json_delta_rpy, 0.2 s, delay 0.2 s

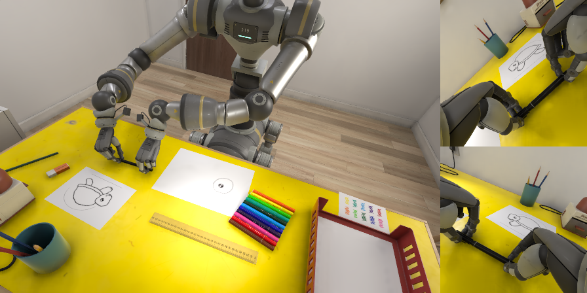R 668 -269 752, -6 40 -91, 99 10 -2, 0, tips 13 30 104, 13 47 105, 5 38 53, -8 35 47, -18 35 42. L 662 -162 752, 0 -1 -100, -100 -5 0, 6, tips 13 -28 105, 20 -47 106, 6 -47 105, -8 -36 47, -18 -35 43. Camera 1059 207 1330, -71 -21 -67, -36 93 9

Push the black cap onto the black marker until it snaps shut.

{"right": {"thumb": {"thumb_x": 1.1, "thumb_y": 3.2, "thumb_z": -3.0}, "index": {"index_x": 1.1, "index_y": -3.1, "index_z": -4.0}, "ring": {"ring_x": -0.5, "ring_y": 1.6, "ring_z": -1.0}}, "left": {"grip": 0.00, "thumb": {"thumb_x": 1.7, "thumb_y": -4.5, "thumb_z": -4.2}, "index": {"index_x": -0.7, "index_y": 2.3, "index_z": -1.1}, "middle": {"middle_x": 0.0, "middle_y": 2.0, "middle_z": -2.0}}}
